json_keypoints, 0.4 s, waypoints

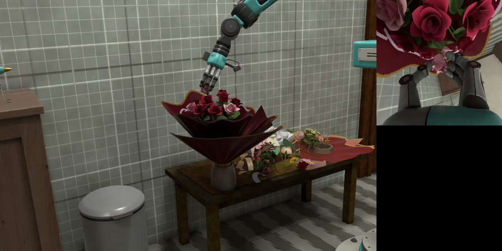R 443 570 400, 1 49 -87, -88 41 22, 27, tips 0 -20 121, 19 18 123, 0 21 123, -19 17 122. Camera -714 1235 604, 86 -43 -25, -46 -89 -6
{"arm": {"points": [441.8, 512.0, 504.9, 464.0, 560.8, 395.0, 422.7, 580.2, 405.2], "thumb": [0.0, -20.4, 121.4], "index": [19.3, 17.8, 122.6], "middle": [0.0, 21.2, 123.5], "ring": [-19.3, 16.7, 122.4]}}

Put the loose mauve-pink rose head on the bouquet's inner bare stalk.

{"arm": {"points": [442.9, 508.8, 489.6, 458.5, 560.8, 381.4, 430.5, 573.9, 388.3], "thumb": [0.0, -15.9, 120.4], "index": [19.3, 15.8, 122.1], "middle": [0.0, 15.9, 122.4], "ring": [-19.3, 15.5, 122.2]}}
